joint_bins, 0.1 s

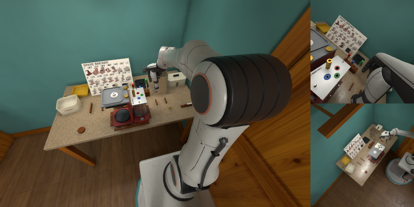R joints 5 2 115 9 34 -34, 621 4 295, -2 2 -100, 99 13 -1, 62, tips 22 6 177, 22 117 178, 8 62 106, -14 57 94, -30 55 85. Torso joints 515. Base. Camera 16 138 827, 62 -15 -77, -24 -97 0

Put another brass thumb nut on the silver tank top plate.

135 133 131 145 123 106 88 128 130 128 128 125 128 128 128 128 128 128 128 128 128 128 128 128 128 128
